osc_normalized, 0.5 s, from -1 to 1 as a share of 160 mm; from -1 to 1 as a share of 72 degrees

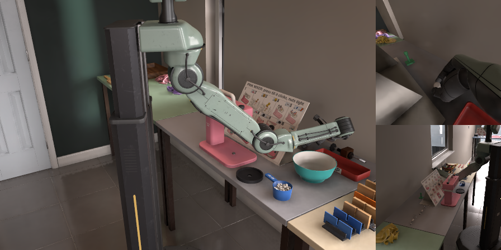R 635 289 824, -55 32 -77, 50 87 0, 6, tips 20 38 148, 21 73 150, 9 54 76, -14 51 68. Base. Camera 114 -1178 1549, -2 92 -39, 100 1 -3

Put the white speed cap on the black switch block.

[0.080, -0.236, 0.275, -0.004, 0.014, -0.028, 1.00, -0.006, -0.062, 0.013, -0.007, 0.054, 0.018, 0.000, 0.000, 0.000, 0.000, 0.000, 0.000, 0.000, 0.000, 0.000]
